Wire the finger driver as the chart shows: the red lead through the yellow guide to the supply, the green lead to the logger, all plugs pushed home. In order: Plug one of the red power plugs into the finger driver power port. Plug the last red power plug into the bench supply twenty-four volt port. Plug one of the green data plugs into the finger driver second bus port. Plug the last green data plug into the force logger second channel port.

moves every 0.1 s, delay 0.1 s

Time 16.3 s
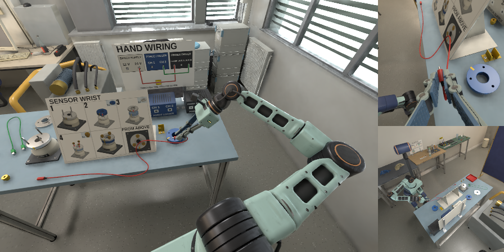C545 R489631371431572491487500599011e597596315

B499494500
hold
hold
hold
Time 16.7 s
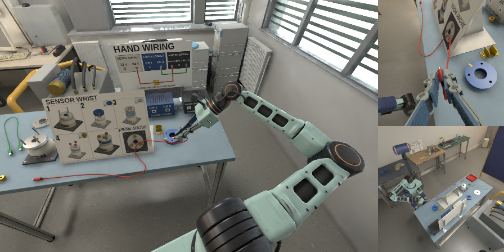C545 R489631371431572491487500599011e597596315

hold
hold
R506504504500504500500
R512509508500509500500
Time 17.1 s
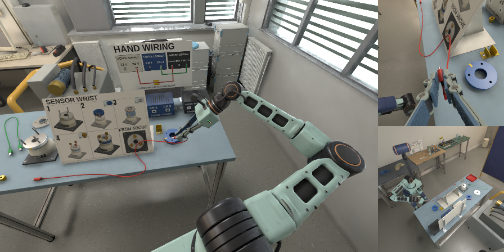C545 R491632372431572493489500599011e598596314

R517512512500514500500
R520514515500517500500
R520514517500518500500
R519514519500519500500
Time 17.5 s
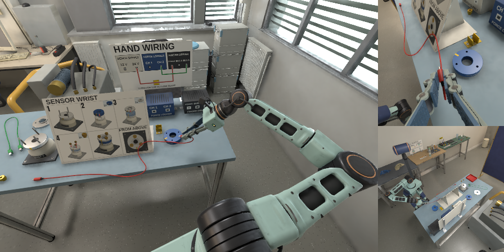C545 R498638378431571509512500599011e602597305

R517513520500519500500
R514512520500518499500e504499489
R512512521500518499500e502496494
R511511523500519500500
